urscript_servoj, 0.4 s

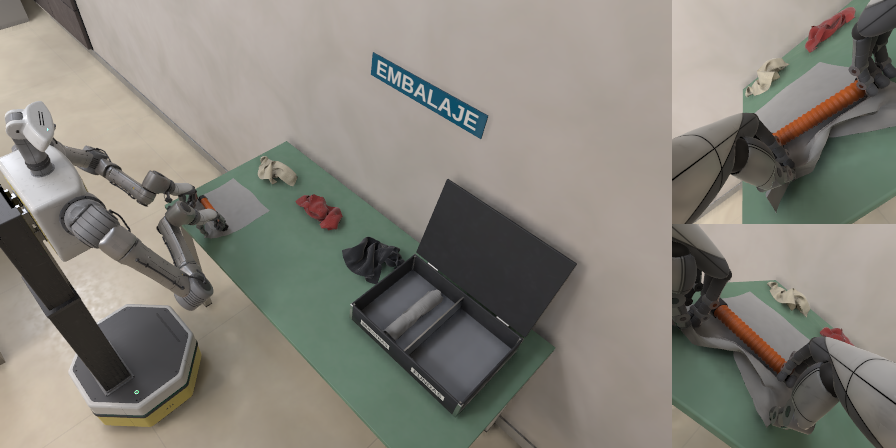R joints 22 34 -65 122 -4 -85 74, 491 -96 34, 5 0 -100, 100 4 5, 37, tips 14 24 134, 24 78 136, 6 76 133, -11 78 131. L joints 30 36 -71 119 2 -84 80, 504 85 25, 0 0 -100, -100 4 0, 0, tips 17 -43 135, 23 -56 136, 8 -55 137, -12 -51 131. Torso joints 793. Base. Camera -89 -1423 1603, 47 47 -75, 73 -69 2
servoj([0.3915, 0.5916, -1.1357, 2.1224, -0.0703, -1.4913, 1.2856]) # right
rq_move(165) # right
set_thumb([0.014, 0.024, 0.134]) # right
set_index([0.024, 0.078, 0.136]) # right
set_middle([0.006, 0.076, 0.133]) # right
set_ring([-0.011, 0.078, 0.131]) # right
servoj([0.5180, 0.6216, -1.2356, 2.0737, 0.0381, -1.4694, 1.4017]) # left
rq_move(255) # left
set_thumb([0.017, -0.043, 0.135]) # left
set_index([0.023, -0.056, 0.136]) # left
set_middle([0.008, -0.055, 0.137]) # left
set_ring([-0.012, -0.051, 0.131]) # left
set_torso([0.793])
set_base([0.000, 0.000, 0.0000])

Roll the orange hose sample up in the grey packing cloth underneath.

servoj([0.3901, 0.5903, -1.1345, 2.0958, -0.0336, -1.4701, 1.2821]) # right
rq_move(163) # right
set_index([0.024, 0.077, 0.135]) # right
set_middle([0.007, 0.078, 0.136]) # right
servoj([0.5219, 0.6207, -1.2327, 2.0706, 0.0454, -1.4695, 1.3997]) # left
set_thumb([0.021, -0.074, 0.121]) # left
set_index([0.021, -0.039, 0.128]) # left
set_middle([0.006, -0.043, 0.131]) # left
set_torso([0.791])
set_base([0.000, 0.000, 0.0003])
